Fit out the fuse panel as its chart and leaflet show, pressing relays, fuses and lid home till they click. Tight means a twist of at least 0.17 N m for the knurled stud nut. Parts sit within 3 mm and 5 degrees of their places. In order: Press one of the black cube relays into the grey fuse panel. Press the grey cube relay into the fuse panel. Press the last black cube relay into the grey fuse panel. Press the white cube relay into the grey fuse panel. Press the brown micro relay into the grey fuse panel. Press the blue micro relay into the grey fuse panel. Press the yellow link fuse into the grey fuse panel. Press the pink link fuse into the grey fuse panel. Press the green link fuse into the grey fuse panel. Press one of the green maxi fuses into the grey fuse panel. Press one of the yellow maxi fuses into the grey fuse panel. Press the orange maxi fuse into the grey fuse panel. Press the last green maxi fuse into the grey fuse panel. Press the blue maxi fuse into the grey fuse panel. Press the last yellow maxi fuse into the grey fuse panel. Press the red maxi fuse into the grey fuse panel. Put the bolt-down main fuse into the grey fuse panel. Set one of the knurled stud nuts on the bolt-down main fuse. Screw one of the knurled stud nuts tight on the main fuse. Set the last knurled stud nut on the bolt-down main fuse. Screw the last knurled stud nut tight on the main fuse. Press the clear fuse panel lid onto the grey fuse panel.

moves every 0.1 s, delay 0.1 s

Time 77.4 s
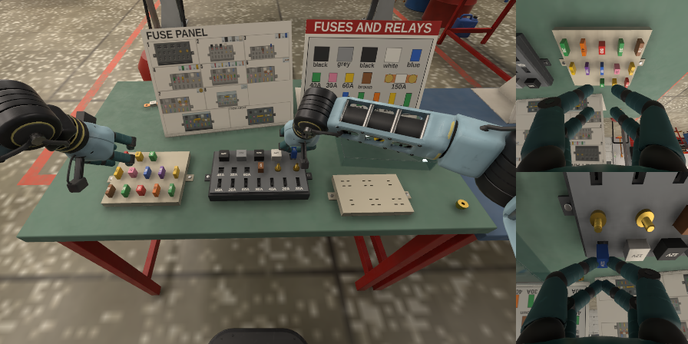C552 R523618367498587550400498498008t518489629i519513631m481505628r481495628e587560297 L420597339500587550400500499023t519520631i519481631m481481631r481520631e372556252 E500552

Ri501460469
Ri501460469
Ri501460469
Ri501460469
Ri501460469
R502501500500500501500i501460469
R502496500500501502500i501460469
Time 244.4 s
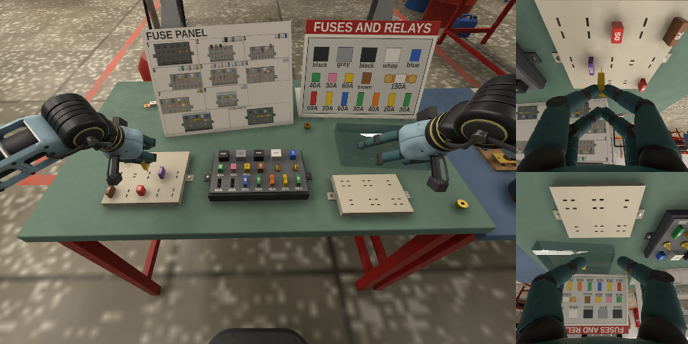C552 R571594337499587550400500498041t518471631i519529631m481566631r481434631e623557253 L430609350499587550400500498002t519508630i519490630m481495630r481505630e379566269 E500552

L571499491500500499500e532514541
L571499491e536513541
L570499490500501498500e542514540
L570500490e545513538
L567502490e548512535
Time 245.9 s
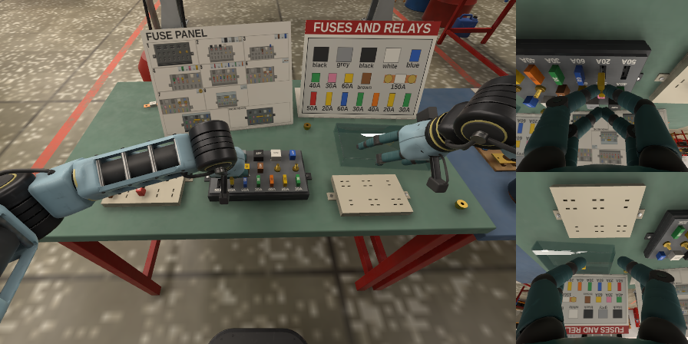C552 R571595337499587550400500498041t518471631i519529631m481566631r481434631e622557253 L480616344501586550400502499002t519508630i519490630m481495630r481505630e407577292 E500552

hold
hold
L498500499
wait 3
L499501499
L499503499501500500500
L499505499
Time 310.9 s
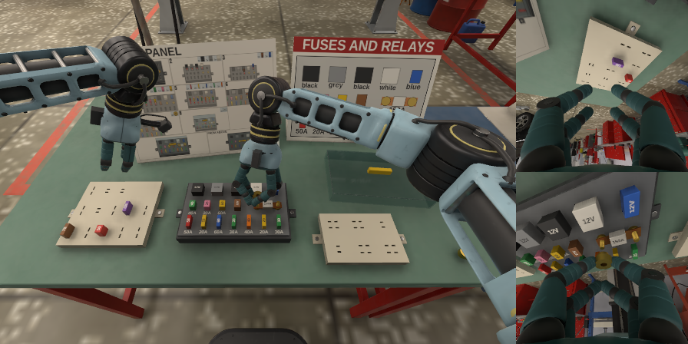C552 R496613319496587450600499491016t519486630i519519632m481504627r481494627e560562304 L419597335453587483535500406025t519520631i519479631m481479631r481520631e396536287 E500552

R506500500501431499500e451461501
R506500502501431499500e456463497
R506500503501431499500e467469495
R506501504501430499500e475470494
R505500504501430500500e485475496
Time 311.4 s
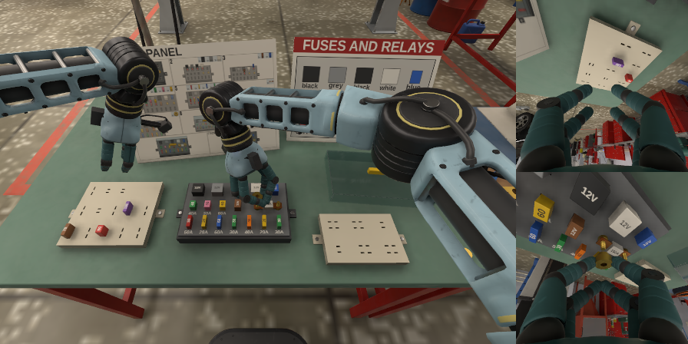C552 R499613320541587472558499582016t519486630i519519632m481504627r481494627e545548303 L419597335453587483535500406025t519520631i519479631m481479631r481520631e396536287 E500552

R504500504500431499500e494476496
R503501504500431499500
R502501504500431499500
R500501504500431500500
R499500503500431500500
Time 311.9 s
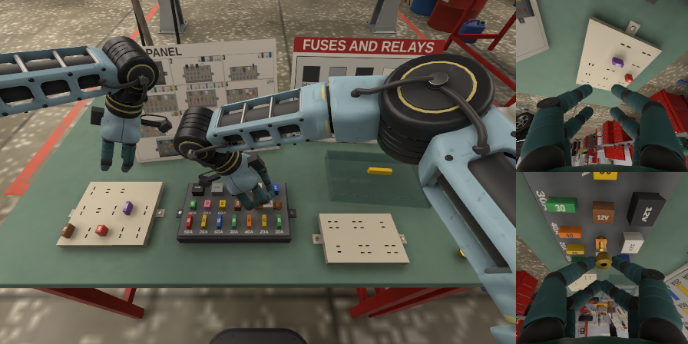C552 R500614324547587518467498594016t519486630i519519631m481504627r481494627e546539302 L419597335453587483535500406025t519520631i519479631m481479631r481520631e396536287 E500552

R498500503500431500500
R497501502500433499500t499520491i501463478
R497502501500437499500
R498502500500450499500
R499501499500469500500
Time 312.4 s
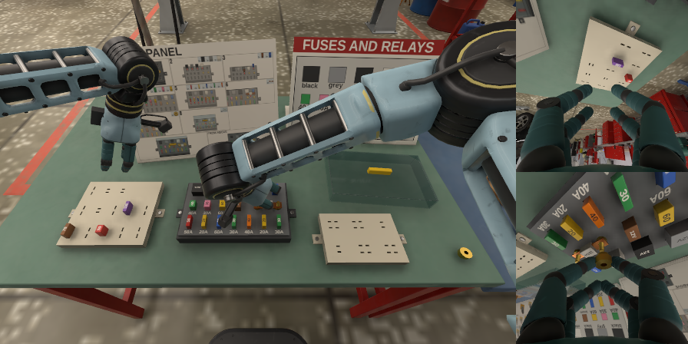C552 R498615326519586547408499539017t518486630i519519631m481504627r481494627e558533302 L419597335453587483535500406025t519520631i519479631m481479631r481520631e396536287 E500552

hold
hold
hold
hold
R501500498501500501500
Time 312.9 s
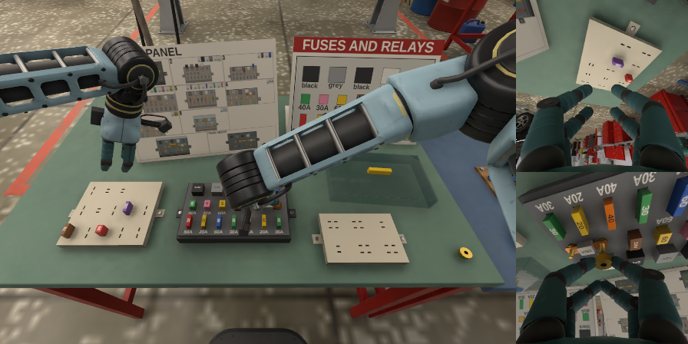C552 R498615326510586549402499521017t518486631i519518631m481504627r481494627e561532301 L419597335453587483535500406025t519520631i519479631m481479631r481520631e396536287 E500552

R502501498502500502500
R502502498
R501503498502500501500
R501505499
R501506499
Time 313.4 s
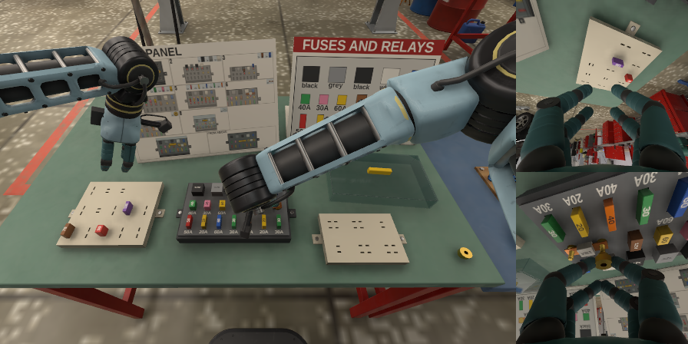C552 R498616326508585551402497521017t518486631i519518631m481504627r481494627e561533301 L419597335453587483535500406025t519520631i519479631m481479631r481520631e396536287 E500552

hold
R501502499
hold
hold
R501501498502500500500
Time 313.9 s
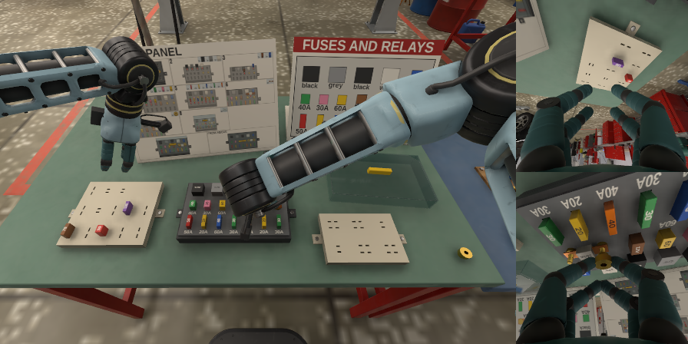C552 R498617326508585551402497521017t518486631i519518631m481504627r481494627e561533302 L419597335453587483535500406025t519520631i519479631m481479631r481520631e396536287 E500552

R501503498503500501500
R501504498
R501504498502504501500
R502503498501523500500
R503502498500544500500
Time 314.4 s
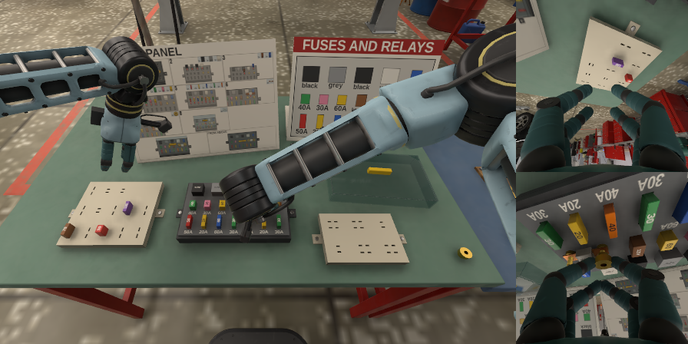C552 R498619326511584553404495526016t518486630i519519631m481504627r481494627e559534302 L419597335453587483535500406025t519520631i519479631m481479631r481520631e396536287 E500552

R503502497500562500500
R503501496500570500500
R503501495500573500500
R502501495500574500500t501522490i500463477m500479486
R502501494501574500500i500463477r500522486
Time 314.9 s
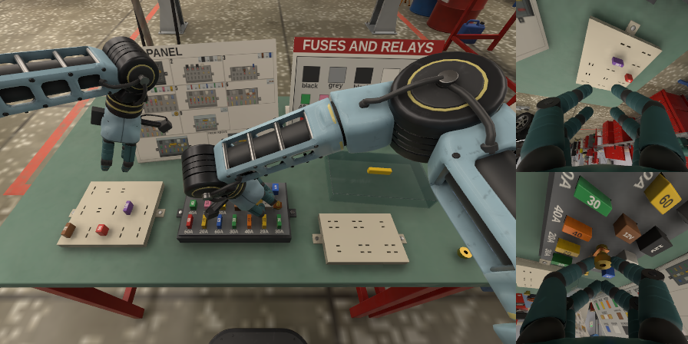C552 R500619324548584524461496592016t518485631i519517631m481504627r481494627e544543303 L419597335453587483535500406025t519520631i519479631m481479631r481520631e396537288 E500552

R501501494501574500500
R500501495501574500500
R499501495500574500500
R498501496500574500500
R497501496500574500500
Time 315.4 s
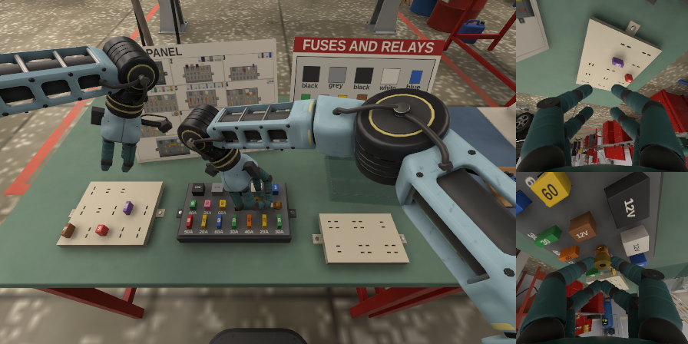C552 R499619321546584472557496582016t518485631i519518631m481504627r481494627e541553303 L419597335453587483535500406025t519520631i519479631m481479631r481520631e396536287 E500552

R497501497500574500500e528512505
R497501498500574500500
R497501499499575500500
R497501500499575500500
R497501501499575501500e565499498
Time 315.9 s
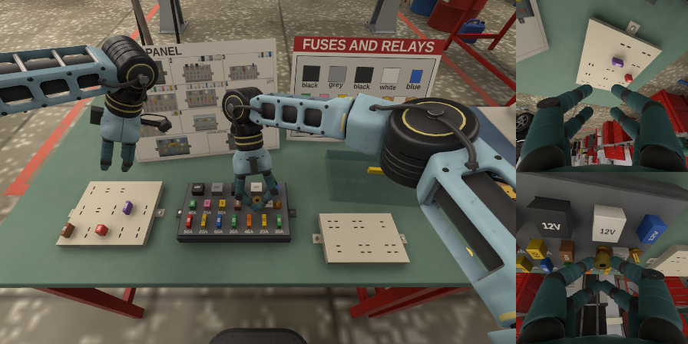C552 R496618320501585447600496496016t518485631i519517631m481504627r481494627e556556305 L419597335453587483535500406025t519520631i519479631m481479631r481520631e396536287 E500552

R497500502499575501500
R498500503498575502500
R499500503498575502500
R500500504498574502500
R500500504499573502500
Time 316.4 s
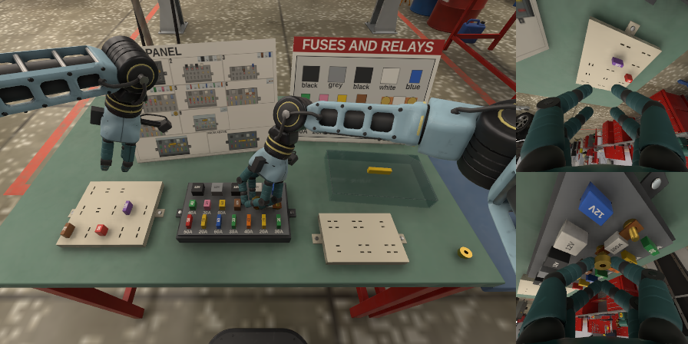C552 R494619322456585472549497413016t518485631i519517631m481504627r481494627e582552300 L419597335453587483535500406025t519520631i519479631m481479631r481520631e396536287 E500552

R501500504499568502500
R501499503499563502500
R502500502499558502500e500462494
R503500501499556502500e498484498
R503500500499555502500
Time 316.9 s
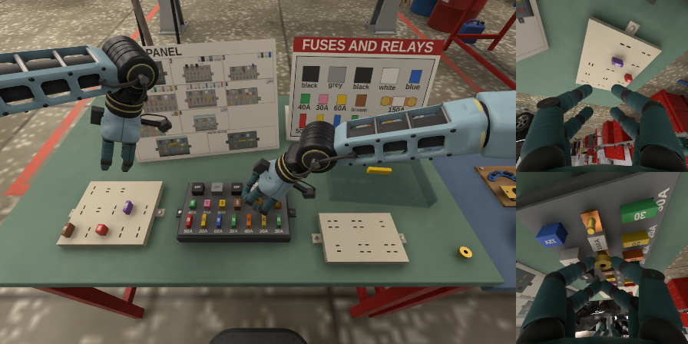C552 R494619325451585520458497409016t518485631i519518631m481504627r481494627e588539296 L419597335453587483535500406025t519520631i519479631m481479631r481520631e396537288 E500552

R503500500500559502500e495525507
R503500500501565502500e487549513
R503499500502555502500e486553511
R503499500501537503500
R502499500501518502500
